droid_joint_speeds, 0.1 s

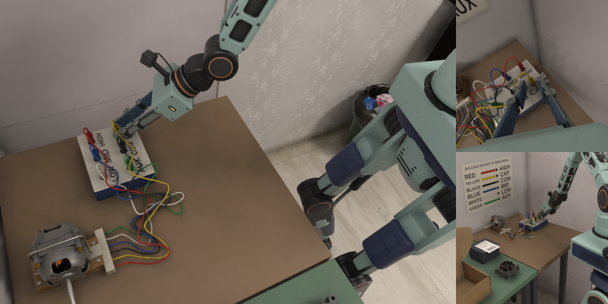R joints 28 56 10 104 -7 -24 -7, 672 -191 70, 71 -12 -70, -18 -98 -2, 30. Torso joints 407. Base. Camera 641 376 705, -22 -57 -79, -96 25 10

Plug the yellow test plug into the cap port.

[0.04, -0.19, 0.01, 0.26, -0.01, -0.07, 0.01, 0.78, 0.000, 0.000, 0.000, 0.00]
